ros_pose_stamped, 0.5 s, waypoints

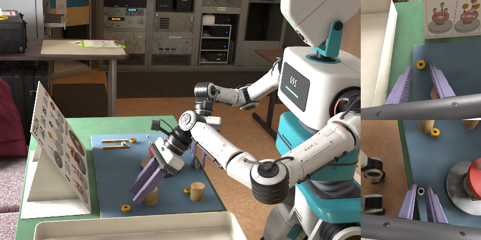R 382 -141 29, 12 51 -85, 97 -23 0, 21. L 608 109 66, 58 11 -80, 18 -98 0, 43. Base. Camera 690 1236 766, -16 -91 -38, -99 14 7
right_pose: {position: {x: 0.3822, y: -0.1414, z: 0.0287}, orientation: {x: -0.755, y: -0.596, z: -0.215, w: 0.170}}
right_gripper: {position: 0.0215}
left_pose: {position: {x: 0.6083, y: 0.1093, z: 0.0660}, orientation: {x: -0.946, y: -0.085, z: -0.311, w: 0.028}}
left_gripper: {position: 0.0426}
base: {forward: 0.0000, left: 0.0000, turn_left: 0.000}

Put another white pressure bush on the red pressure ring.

right_pose: {position: {x: 0.3853, y: -0.1413, z: 0.0442}, orientation: {x: -0.757, y: -0.593, z: -0.216, w: 0.169}}
right_gripper: {position: 0.0080}
base: {forward: 0.0001, left: 0.0000, turn_left: 0.000}
